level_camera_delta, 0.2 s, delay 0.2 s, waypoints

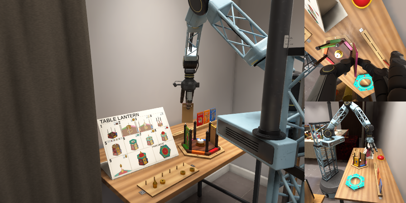R 226 323 1349, -2 100 4, 3 -3 100, 0, tips 0 -13 175, 30 108 170, 0 10 178, -30 97 176. Base. Camera 1377, 0 21 98, 100 2 0

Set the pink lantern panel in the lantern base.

R498492472504440500500t500509496i500500499m500486493r500500500 B499500500
